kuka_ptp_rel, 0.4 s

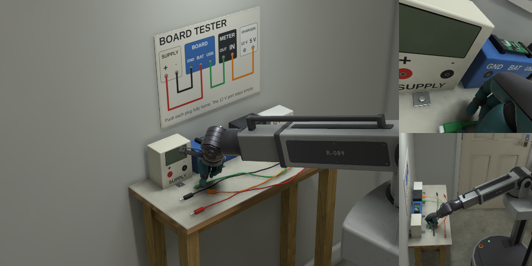R joints -14 76 100 -33 -54 78, 706 100 16, 11 14 -98, 70 -72 -2, 8, tips 17 28 104, 18 67 105, 6 36 87, -9 31 78, -18 32 70. Torso joints 699. Base. Camera -550 1185 1041, 67 -58 -46, -67 -74 -4

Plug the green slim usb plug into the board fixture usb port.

PTP_REL {A1 2.47, A2 -0.08, A3 -6.8, A4 7.82, A5 6.44, A6 -16.90}
GRIP(8.4)
